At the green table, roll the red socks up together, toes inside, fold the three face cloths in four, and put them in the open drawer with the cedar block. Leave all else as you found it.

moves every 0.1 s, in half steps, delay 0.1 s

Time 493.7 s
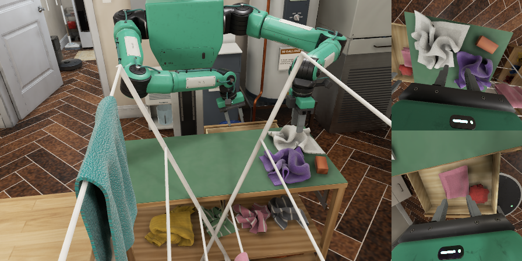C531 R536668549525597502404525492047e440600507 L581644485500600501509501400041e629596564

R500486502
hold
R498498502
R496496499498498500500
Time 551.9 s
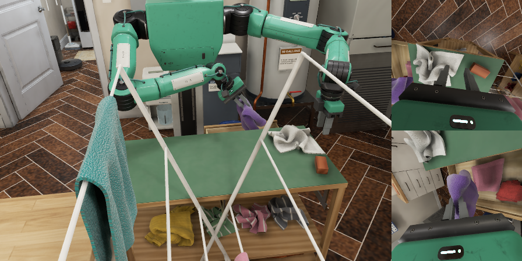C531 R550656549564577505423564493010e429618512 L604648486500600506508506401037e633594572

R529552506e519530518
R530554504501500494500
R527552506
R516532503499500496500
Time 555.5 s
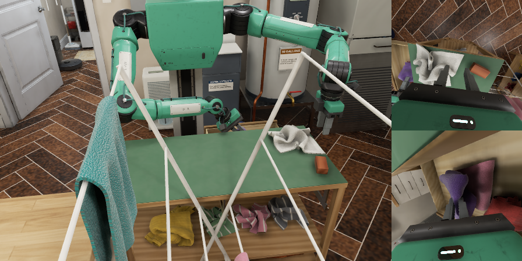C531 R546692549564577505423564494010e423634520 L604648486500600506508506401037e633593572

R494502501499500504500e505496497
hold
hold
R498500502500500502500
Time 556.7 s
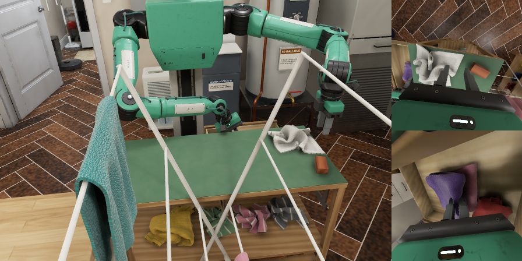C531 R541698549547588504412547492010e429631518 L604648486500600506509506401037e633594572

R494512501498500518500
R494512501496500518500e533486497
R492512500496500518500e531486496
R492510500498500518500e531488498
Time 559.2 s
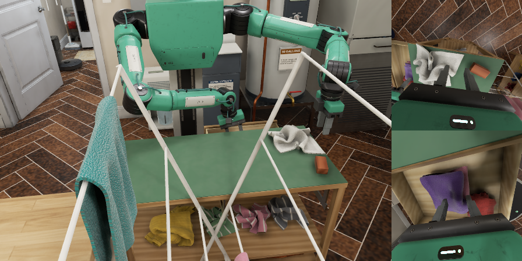C531 R538692549525597502404525492046e439621514 L604648486500600506508506401037e633593572

R498458502
R498456502
R498452502
R500450502
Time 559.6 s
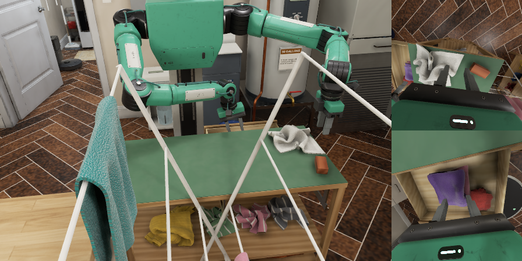C531 R538682549525597502404525492046e438616512 L604648486500600506508506401037e633593572

R500446502498498502500
R500442502498496502500e507464487
R500438502500496500500e507462487
R500440502500496500500e502466488
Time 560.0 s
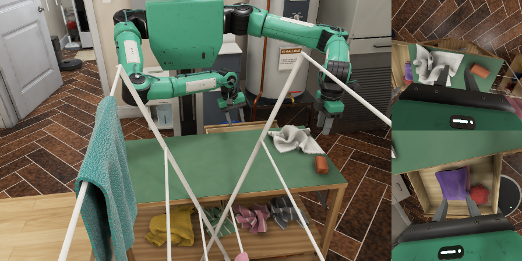C531 R538670549525597502404525489046e440609510 L604648486500600506508506401037e633593572

R498460502
hold
hold
hold
hold
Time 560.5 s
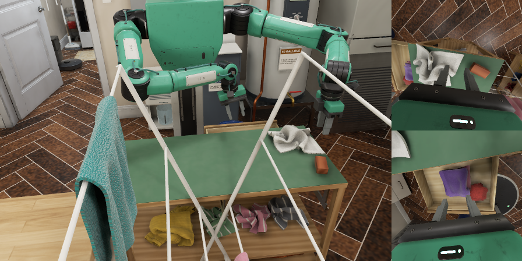C531 R538665549524597502404524488046e440606509 L604648486500600506508506401037e633593572

R500484492498492500500
R500468482496482499500
R501464476496480497500
R501464474495478497500
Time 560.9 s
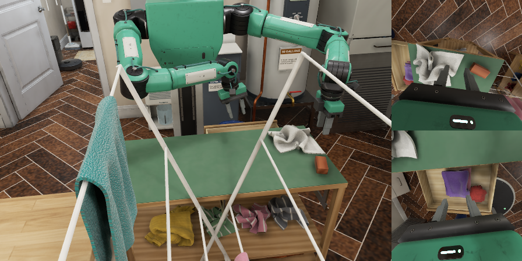C531 R538660545525597502406525478046e439602508 L604648486500600506508506401037e633593572

R501468474494478499500
R504468472496478499500
R504472472496478499500
R502474472494478499500
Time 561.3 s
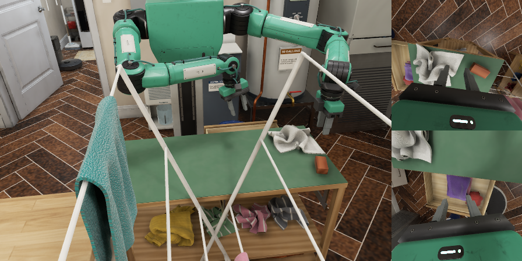C531 R539653539526597503411525461046e437597506 L604648486500600506508506401037e633593572

R502476470495478497500
R504480470495476497500
R504486470494476499500
R504490468494476499497
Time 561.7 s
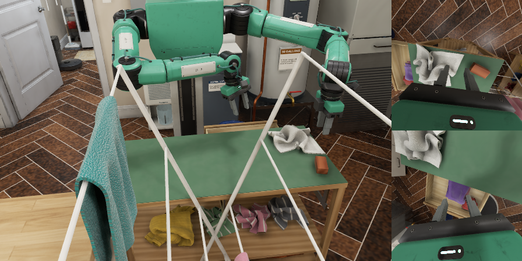C531 R540649532527596503420524445046e436594505 L604648486500600506508506401037e633593572

R505492466495476497500
R505496464495476497500
R510498461495474497500e504490499
R515498458495472497500e508490500
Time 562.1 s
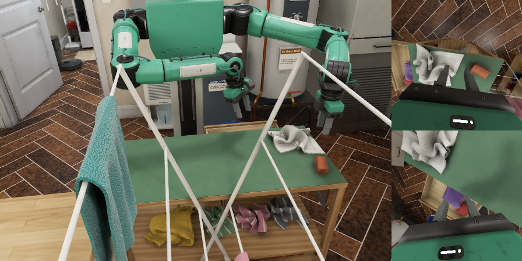C531 R542649524528596505433523430043e435592505 L604648486500600506508506401037e633593572

R517498457493472496500e508500502
R519498455493472496497e512502502
R522498453493472496500
R524498452493470494500
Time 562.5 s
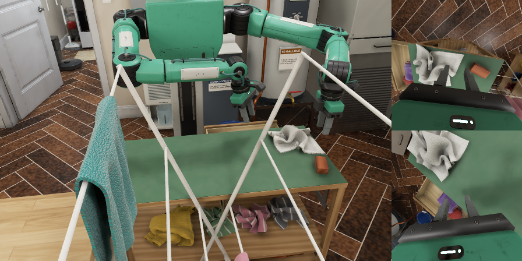C531 R547649513530595506450521416040e437592505 L604648486500600506508506401037e633593572

R526498454493470494500
R526500454493472496500 L498498502
R525500456493472496500 L498506502
R527500461493474494497 L498516502500502500500
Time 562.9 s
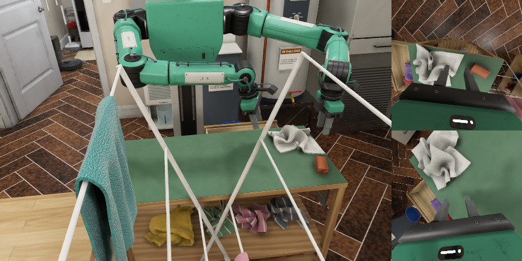C531 R553649503532595508471518406040e443593506 L604648486500600506509506401037e633594572

R524500464493476494500 L500520502
R523500470493476496497 L500518502500504500500
R521500476493478496500 L498518502
R522500480493480496500 L498518502500502500500
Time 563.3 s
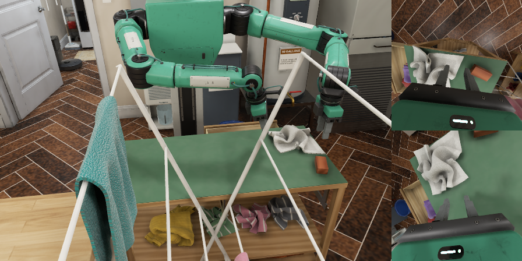C531 R559650496533594509489513402037e449594508 L604653486500600506506506400037e633595572

R521506480493482496500 L498518502502502500500
R520510484495482497500 L498518502
R520516484495484497500 L498520502500504500500
R519520488495484497500 L498518502
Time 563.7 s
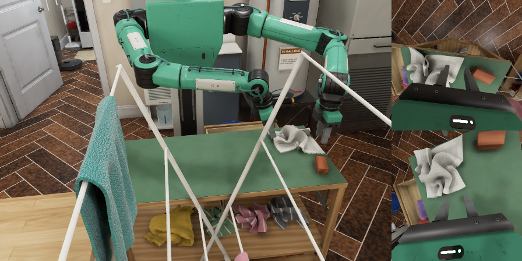C531 R564652491534594509502509400037e455596511 L604658486500600507504507400037e632597572

R518524490496486497500 L498518502500502500500
R520524492496486497500 L498518502500502500500
R520526492494488499500 L500518502
R517524495494488499500 L500516502500502500500
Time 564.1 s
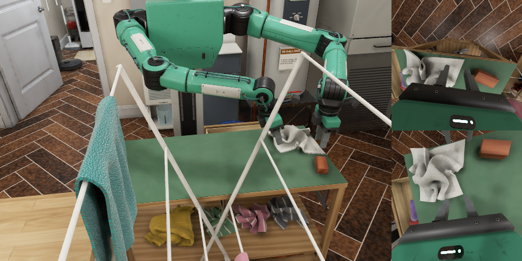C531 R569659489534593510513506401037e461599514 L604662486500600507503507400037e632598571

R508514500 L498510502
hold
R498498502 L498496502
Re507496504
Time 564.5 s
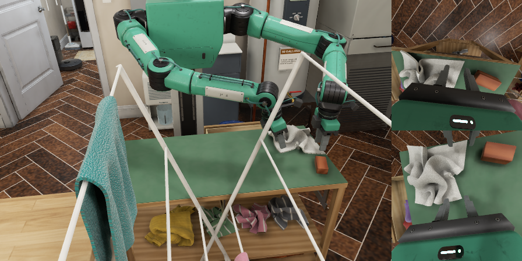C531 R570661488534593510516504401037e463600515 L604664486500600507502507400037e632599571

hold
hold
R503514507 L500510502
R506530509 L497520504
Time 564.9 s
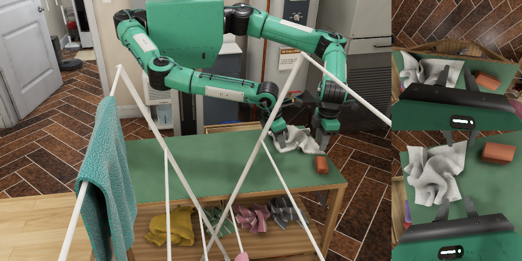C531 R571662489535593510516504401037e464600516 L605665486500600507502507400037e632599571

R509532508 L497522504
R505522505 L498520502
R502512502 L498514502
R500506502 L498506502
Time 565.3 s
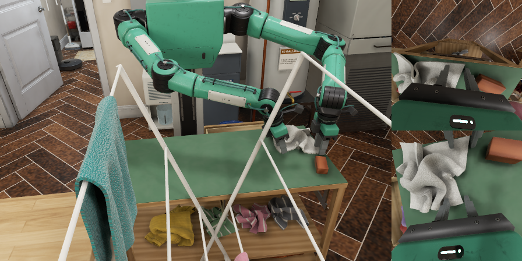C531 R572668489534593510516504401037e467603518 L605670486500600507502507400037e631601571

R500504502 L498502502
L497502504
R499500504
hold
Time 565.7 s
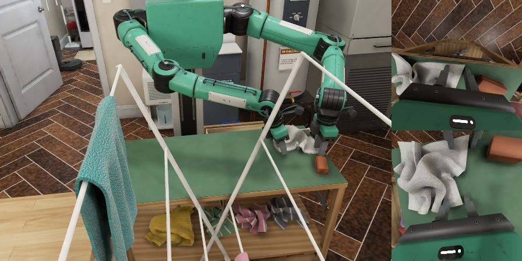C531 R573668489534593510516504401037e467603518 L604670486500600507502507400037e631601571

R497500504500500498497 L498498502500502498496
hold
R498500502500500500500 L498498502500500500500
hold
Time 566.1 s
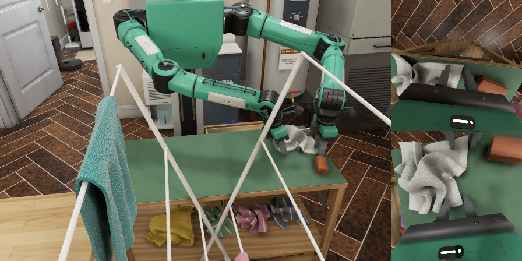C531 R573669490535593510516505401034e467604518 L604670487501600507501507400033e631601571

R497498504500500500496 L499498504500500500496
hold
R497500504498500500496 L499498504500500500496
hold
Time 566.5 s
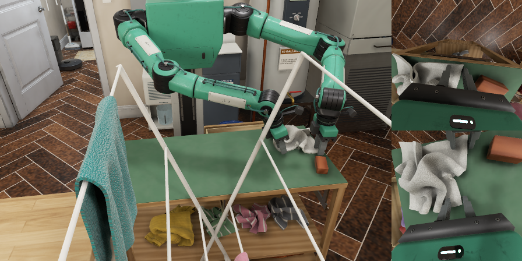C531 R573669490535593510516505401026e467604518 L605670487500600508501508400025e631601571

R497498504500500500496 L499498504500500500497
R497500505
L499498504
hold
hold
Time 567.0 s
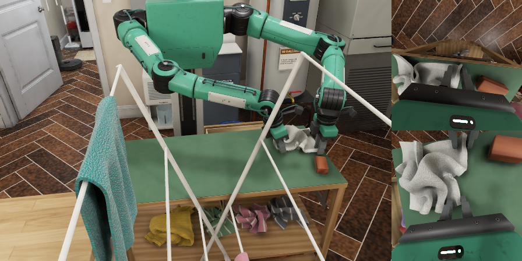C531 R573668490535593510516505401021e467604518 L605670487500600508501508400022e631601572

hold
R497500504500500500495 L497498504498500500494
hold
R497500504
hold
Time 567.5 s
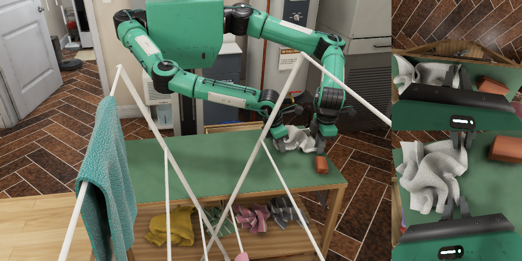C531 R572668491535593510516505401016e467604518 L605670488500600507501507400016e632601572

R497500504500500500496 L500500502500500500497
hold
hold
hold
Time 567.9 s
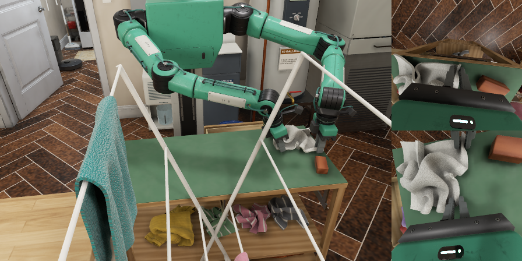C531 R572668491535593510516505401012e466604518 L605670488500600507501507400013e632601572

R498500502500500500497 L500500502500500500496
R497500504500500500497
R498500502498500500497 L498500502500500500497
hold
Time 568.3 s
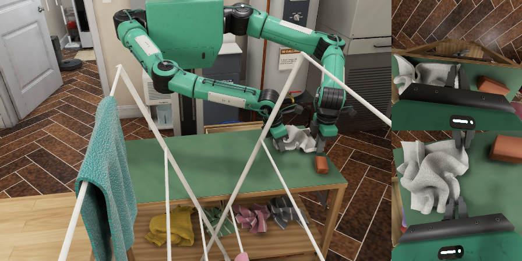C531 R572668491535593510516505401005e466604518 L605670488500600507501507400005e632601572

R496502499500500500504 L498500502500500498504
R496502499500500500497 L498500502500500498497
R498500502500500500497 L498498502500500500497
hold
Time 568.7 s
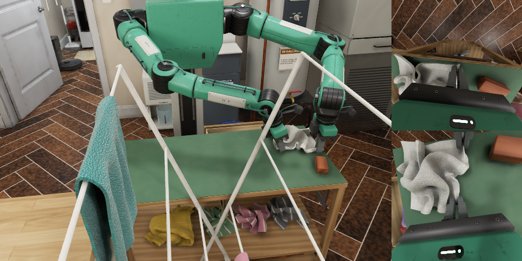C531 R572668491535593511517505402005e466604518 L605670488500600507501507400004e632601572

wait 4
R496500501 L497498504
hold
hold
hold
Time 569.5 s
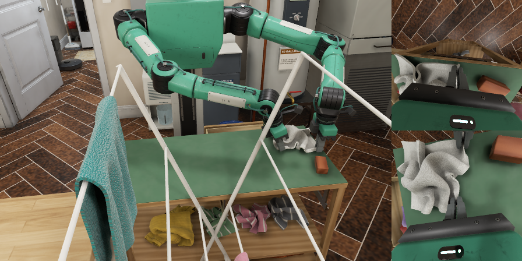C531 R572668491535593510517505402004e466604518 L605670488500600507501507400004e632601572

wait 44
L500498502
R497500504
hold
L499498504
hold
hold
L498498502
hold
R495496503 L498494502
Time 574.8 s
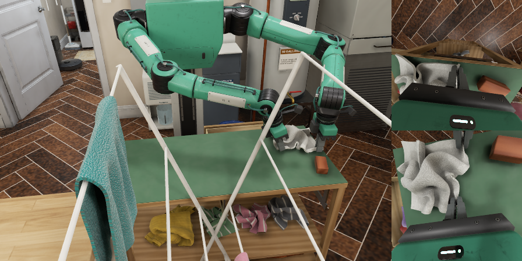C531 R572668491535593510517505401004e466604518 L605670488500600507502507400004e632601573

R491482502 L495478503
R488466500500502500500e492478490 L495462503498498500500e505484497
R482456496 L491452502
R480454498500502502500 L489450504
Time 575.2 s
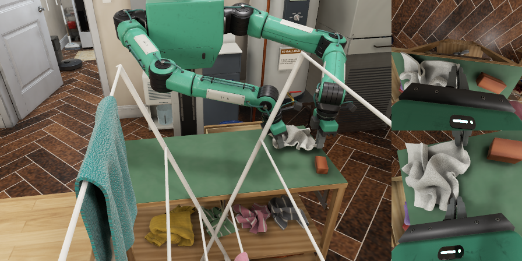C531 R571663491535593510516505401004e463600515 L604664488500600506502506400004e633598573

R478456499 L487452503
R474456499500502502500 L487454503498498500500
R470458498500502502500 L485454503
R467456499500502502500 L481452502
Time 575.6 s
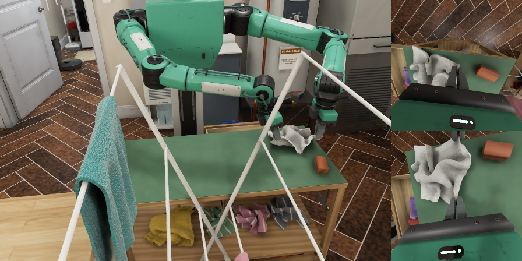C531 R565654490533594509514505401004e457596512 L602654489500600505503505400004e634595573

R463454501499502504500 L475452503498498500500
R455452499499502506500e471468484 L469452504
R447452497499502506500e463464482 L462452506
R443454499499500506500 L454452505
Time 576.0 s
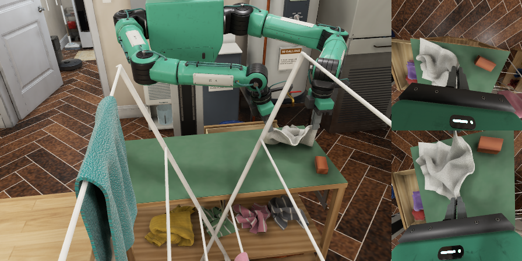C531 R556644489530595508513504401004e449589507 L595644489500600504504504400004e633593572

R439454500501500506500 L448452504498498500500
R435452497498502508500 L444454505
R431452496498502510500 L442454504
R431454498498502510500 L442454504500498500500
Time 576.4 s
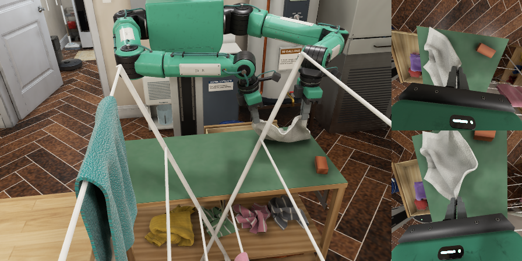C531 R543634488525597507512504401004e437582504 L584634490501600504505504400004e631591567

R431456498498502508500e455468491 L440456502498498502500
R431456496498502508500e452468494 L440458502e482486468
R431458496498502508500e452474496 L441458500498498500500
R433462498498500508500e458478497 L445460499
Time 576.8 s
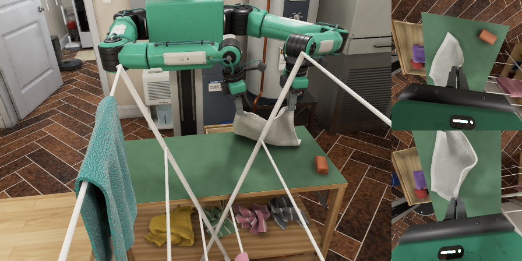C531 R528624487519598505510503401004e426576503 L571625489500600502507502400004e627588560

R433464496498500508500e457476499 L443464499
R434462495498502508500e455476501 L444464497e474472460
R433462490499502506500e454478503 L442462492498498500500e475466464
R429462489499502506500e452478504 L438462491e471462463
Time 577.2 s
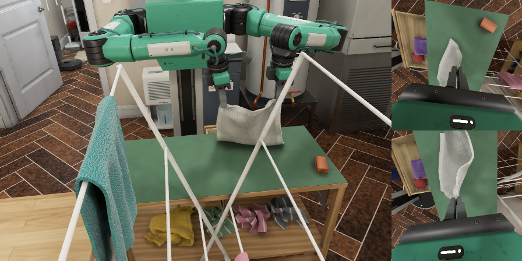C531 R514617485514599503510502400004e415570503 L559617488501600502507501400004e622583552

R427466487498500508500e456478505 L437466489e470462459
R429466485498500508500 L439466487
R430468484499502506500 L439468487498498502500e461458461
R430468482499502506500 L440468486e461460463
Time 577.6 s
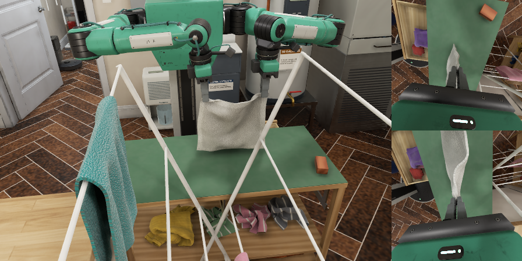C531 R499610482509600502509501400004e404566505 L546611485500600501508501400004e615574544

R434470482499500506500 L442470486e457470462
R438474483499500506500 L446474485
R444478482499502506500 L450478484e459474469
R449478481499502506500 L454480484e461462473
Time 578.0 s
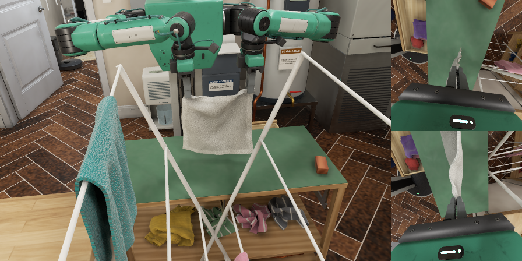C531 R486604477505600501508500400004e395563507 L535605481500600501508501400004e606568537

R455482482499500504500 L462484486
R457484481499500504500 L466486485
R461486480 L468486479
R464488478499500504500 L468486477
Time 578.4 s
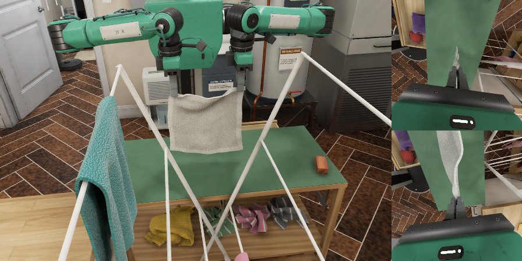C531 R476601472503600501508500400004e390561509 L527602477500600501508501400004e599563533

R468490477 L472490478
R470490476 L476490477
R473490474498500502500 L479492475
R476492477 L482494476
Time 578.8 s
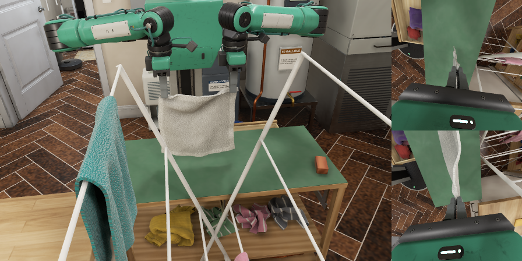C531 R469599466501600500509500400004e387561509 L521600471500600501508501400004e592562529

R486496487 L489498485
hold
R502498502 L502498502
hold
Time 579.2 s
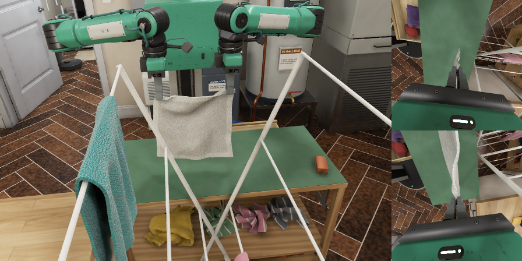C531 R468599464501600500509499400004e387561510 L520600469500600500508500400004e590562527

hold
hold
hold
R502498502 L501500504
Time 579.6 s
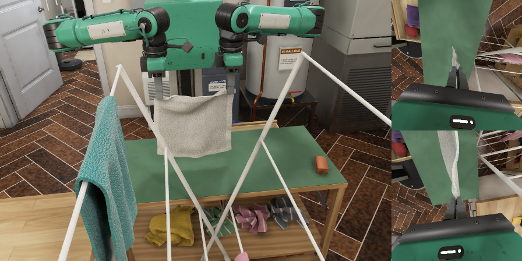C531 R468599464501600499509499400004e387561510 L520600469500600500508500400004e590562527

hold
hold
hold
hold
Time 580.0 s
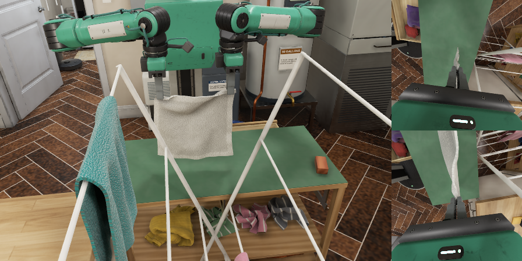C531 R468599464501600499509499400004e387561510 L520601469500600500508500400004e591562528

hold
hold
hold
hold
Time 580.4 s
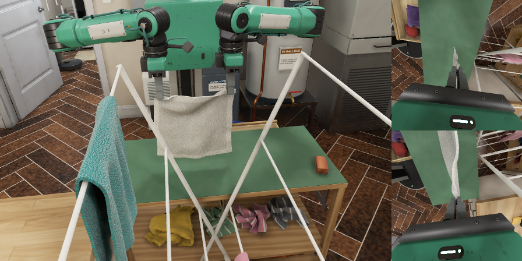C531 R468599464501600499509499400004e387561510 L520601469500600500508500400004e591562528

hold
hold
hold
hold
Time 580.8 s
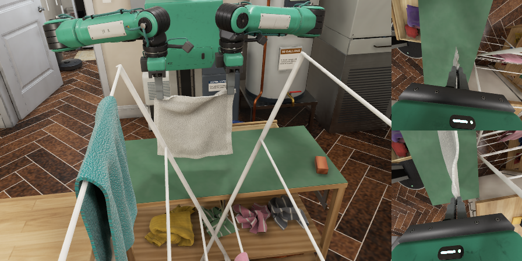C531 R468599464501600500509499400004e387561510 L520601469500600500508500400004e591562528

hold
hold
hold
hold
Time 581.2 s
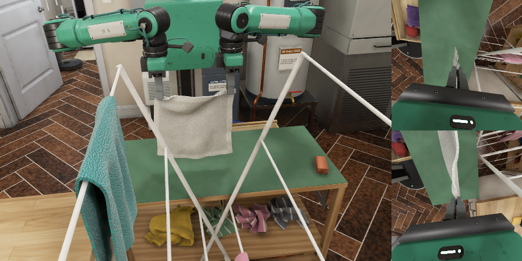C531 R468599464501600500509499400004e387561510 L520601469500600500508500400004e591562528

hold
hold
hold
hold
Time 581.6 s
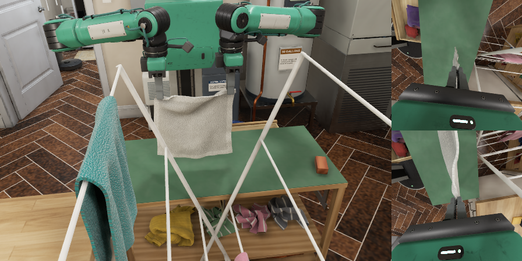C531 R468599464501600499509499400004e387561510 L520601469500600500508500400004e591562528

hold
hold
R499510504e502500498 L502508502
R497520505 L503518505
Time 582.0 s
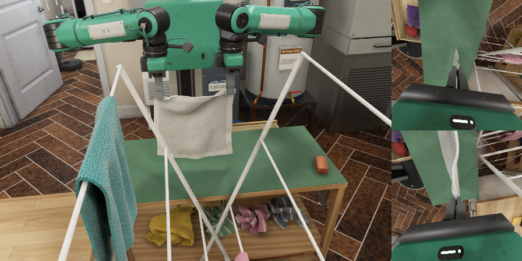C531 R468600464501600500509499400004e387561510 L520601469500600500508500400004e591562528

R494524507 L505526507
R496526509 L502526509
R498528512 L501528513
R498530512 L501528515
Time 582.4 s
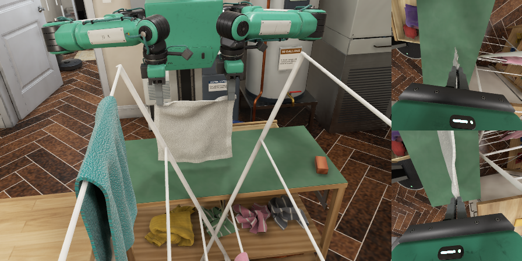C531 R467606466501600499509499400004e385564510 L521607470500600500508500400004e593565528

R497532516 L501532515
R498532518 L498532518
R497536524 L499536524
R498538530 L498538530
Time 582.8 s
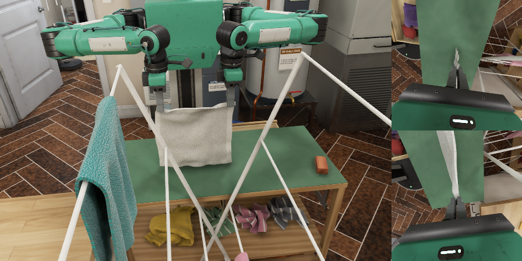C531 R467614469501600499508499400004e382568510 L521615474500600500508500400004e595569529

R499540536 L497538534
R498540538e489514504 L498538538
R496540540 L498540540
R496536540 L498538538
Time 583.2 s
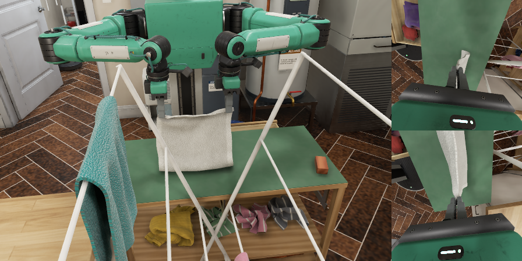C531 R466623477501600499508499400004e379571512 L520624482500600500508500400004e599574531

R496536540 L498536538
R496536538 L496534540
R498532538 L496532540
R498532540 L498534540
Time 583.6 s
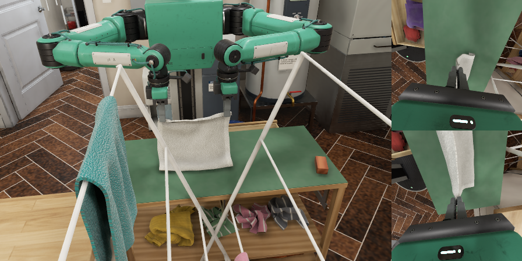C531 R465631485501600499508499400004e376576513 L519632490500600500508500400004e602578533

R497532542 L497532542
R495530542 L497530542
R495528542 L497528542
R497526542 L495526542
